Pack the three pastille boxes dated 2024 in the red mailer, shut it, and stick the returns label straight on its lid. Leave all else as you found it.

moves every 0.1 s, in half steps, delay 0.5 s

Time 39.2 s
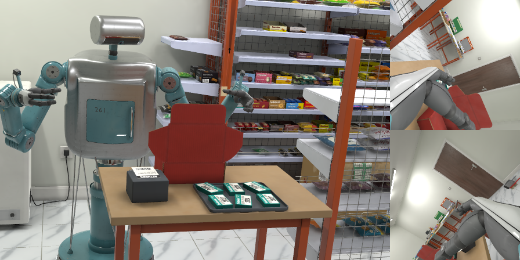C513 R388584712598485508509508401096t515488623i521606624m504606625e334647780 L549589781445485418426462556096t515512623i521394624m504394625e516647841

hold
R500494502e490492503 L500494500e499494512
R500480502e475474508 L500482502e498478530
R500462504498500500500e469452512 L500466504e497460542
R500450504e469440510 L500452504498500500500e499448544
R500444502e470436506 L500444502e507442541
R500452498e475442506 L500450500e506448530
R500458498e483446507 L500458500e502452524
R500462500e487450509 L500460500e500454522
R498462500e487450509 L500462498e501454520
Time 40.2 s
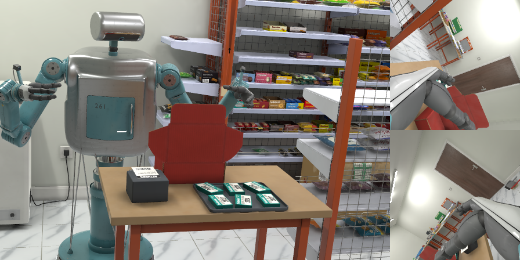C513 R388577713598484508509507401096t515488623i521606624m504606625e329638781 L549582781445485418426463556096t515512623i521394624m504394625e516639848

R500462498e485448509 L500462498e502452522
R500468496e487450511 L500466498502500500500e498454524
R500482498502500500500e489458515 L500480498e492462522
R500496498e491478509 L500494498e493482516
hold
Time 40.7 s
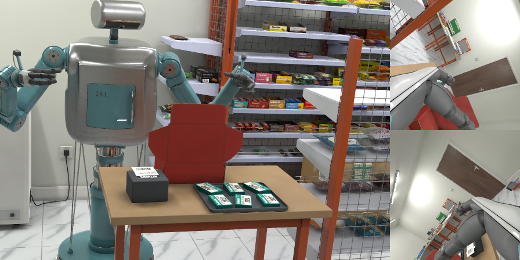C513 R388565713598485508509507401096t515488623i521606624m504606625e324623783 L549569781445485418426463556096t515512623i521394624m504394625e517626855

hold
hold
hold
R496498496489496509500t500505501i500495501m500495500 L491502487497510486500t500496501i500505501m500505500
R493500489479492519500t500510501i500490501m500489500 L480506472496522470500t500490501i500510501m500511500
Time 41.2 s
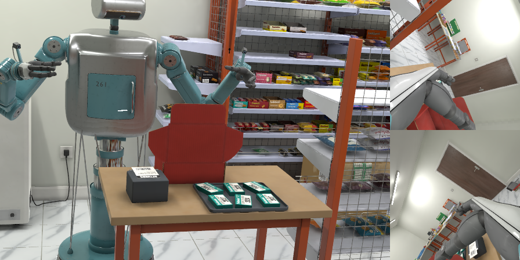C513 R388561712598484508509508401096t515488623i521606624m504606625e321615785 L549565781445485418426462556096t515512623i521394624m504394625e516619860

R489500485468488528500t500511501i500488501m500488500 L471508462493532457500t500490501i500512501m500512500
R487500487463486533500t500513500i500488500m500488500 L465508459491536451500t500487500i500512500m500512500
R487500487461484537500t500512500i500489500m500488500 L461504457490534447500t500494500i500503500m500501500
R489500489461484537500t500512500i500489500m500488500 L459502457490534447500t500488501i500507501m500504500
R489498489461486537500t500513500i500489500m500488500 L457500457490532447500t500498500i500501500
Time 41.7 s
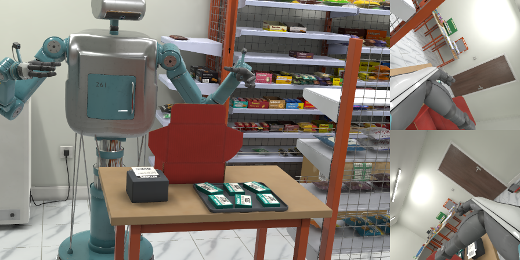C513 R387561711599492512512502401093t515493624i521600625m504601625e321613783 L547566778438490422427471562093t515508624i521400625m504399625e518619857

R489498491459486537500t500511500i500489500m500489500 L457498457490532445500t500497500i500503500m500505500
R490500493461484537500t500510499i500494499m500497499 L457498457488530445500i500501499m500504500
R490500493461484537500t500499500i500499500m500499500 L457498459488530445500t500490500i500505500m500504500
R490498493461484537500t500501500i500499500m500498500 L457496461488528445500t501474497i500515499m500509499
R490498495461484537500t501512498i500490499m500494499 L457494463488526445500t500496500i500504500m500502500
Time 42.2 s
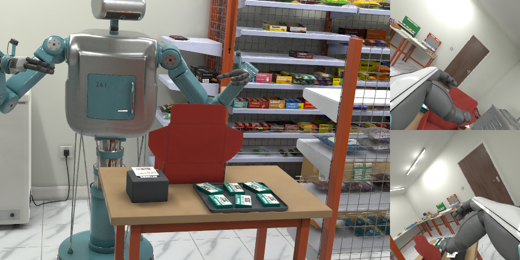C513 R384562708593530522529474408056t515511624i521582626m504582625e318603773 L536568767419519445446508584067t515493625i521412626m504409625e526615848

R490500495463486537500t500501500i500498500m500498500 L456494465488526443500t500509500i500496500m500499500
R490500493463486537500t500506499i500496499m500497499 L458494467488526443500
R488500493463484539500t499495501i500504501m500501501 L458494469488524443500m500498500
R488502493463484539500 L460494473488524443500
R488502493463484537500 L460494477490524443500
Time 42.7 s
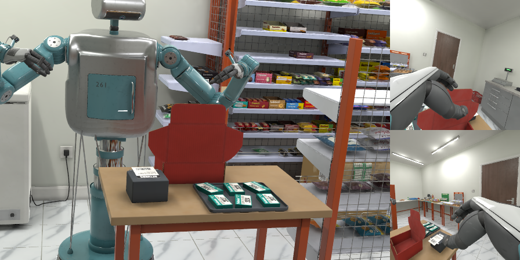C513 R380564706573566517554459427039t515520624i521574625m504575625e317592765 L524569757425555463482537591042t516477624i521423625m504418625e536606839

R488502493463482537500i500501500 L461494481490522443500
R488502493463482539500 L461494485490520441500t500501500
R486502493465482540500 L461494489492520441500e525420482
R487502491467482538500 L463494491494520441500
R487502491467482536500 L464494495494520443500
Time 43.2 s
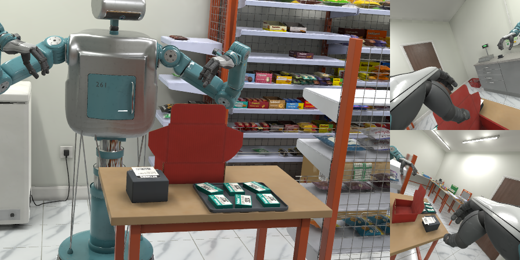C513 R376565704544590498578461450039t515520624i521574626m504575625e317583760 L514568750456585470526544586063t515492625i521414626m504414625e545591832

R487502491465482536500 L466496500496520444500
R487502491467480536500 L466496502496518444500
R489502491474484530500 L472494500497514454500
R491502491480488523500 L480496501500510466500
R494500496489494513500 L490498501501506482500
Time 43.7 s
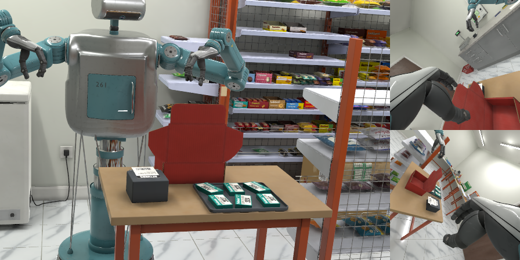C513 R371566701513595472595480475040t515520624i521574626m504575625e317576758 L506567747501595469561525575064t515493625i521414626m504414625e552571827

hold
L500500502500500500500
hold
hold
B501505498
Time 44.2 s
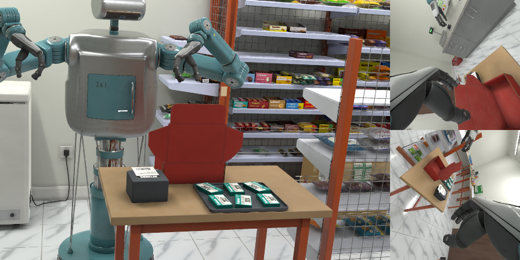C513 R368566698495588453599500490040t515520624i521574626m504575625e316573758 L501566747531588465574500567064t515493625i521414626m504414625e548568812

B502514495
B503525492
B504535489
B506544485
B507552482
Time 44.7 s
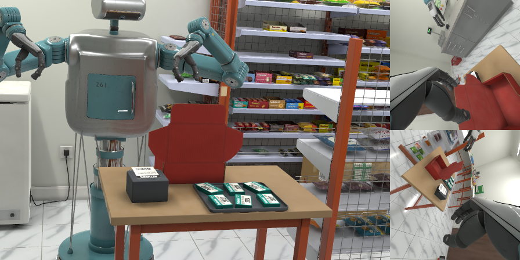C513 R368566698495588453599500489040t515520624i521574626m504575625e317573758 L501566747531588465574500567064t515493625i521414626m504414625e549568811

B508558480
B508562479
B509564478
B509564478
B509563478
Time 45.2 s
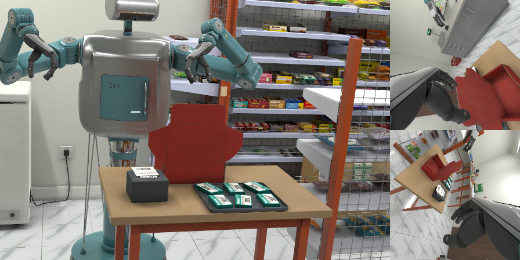C513 R382566700493588453599500484040t515520624i521574626m504575625e333573763 L517566743530588464577500563064t515493625i521414626m504414625e568568805

R500500500 B509560479
B508556481
B507550483
B505542486
B504533489
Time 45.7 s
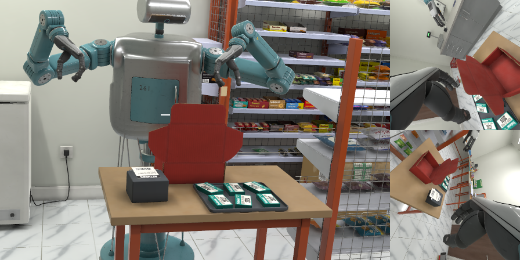C513 R406566703489588454597500476040t515520624i521574626m504575625e362573770 L544566734526589462582500557064t515493625i521414626m504414625e600568792

B503523492
B502512496
hold
hold
hold
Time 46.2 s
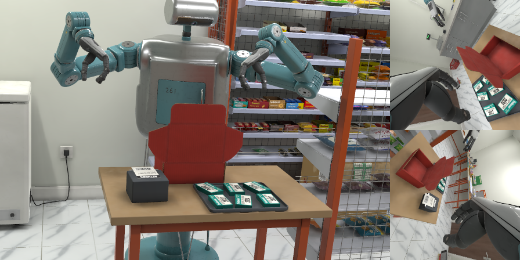C513 R424566704486588455596500470040t515520624i521574626m504575625e384573773 L564566727524589460586500551064t515493625i521414626m504414625e622568780

hold
hold
hold
hold
L492524473502506500500t500503500i500497500m500497500
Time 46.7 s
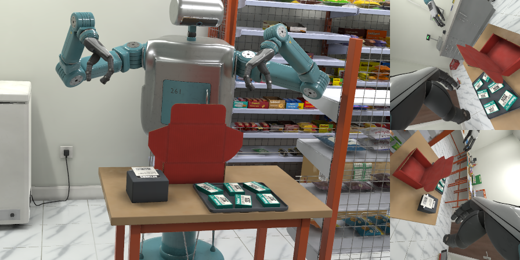C513 R425566704486588455595500470040t515520624i521574626m504575625e386573773 L565566726524588460586500551064t515493625i521414626m504414625e625568779

L484548445504512500500
L481570428506518498500i500497500m500497500
L483582429506522498500
L489592433506524500500
L493596435506524502500
L494598437504524502500
